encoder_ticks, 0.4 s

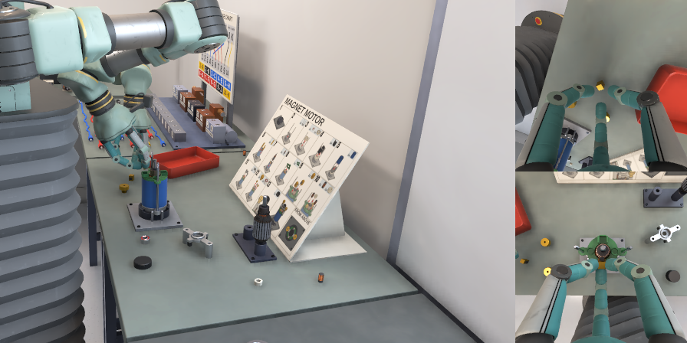R joints 97 1 -119 134 -157 115 59, 370 -37 942, 49 -17 -85, -69 -67 -27, 7, tips 0 -13 147, 12 8 146, -6 3 146. L joints 64 40 -79 97 -133 102 67, 469 188 854, -11 -11 -99, 72 68 -16, 24, tips 0 20 147, 17 -10 147, -17 -10 147. Torso joints 417. Base. Camera -199 -1061 1378, 63 69 -36, 76 -65 8
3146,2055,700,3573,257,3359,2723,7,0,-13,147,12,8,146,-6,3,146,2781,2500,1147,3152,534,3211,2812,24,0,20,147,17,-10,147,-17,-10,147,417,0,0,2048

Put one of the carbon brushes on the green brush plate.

3147,2058,698,3576,255,3359,2724,0,0,-9,145,9,4,144,-4,2,144,2781,2500,1147,3152,534,3211,2812,24,0,20,147,18,-10,147,-17,-10,147,417,0,0,2048
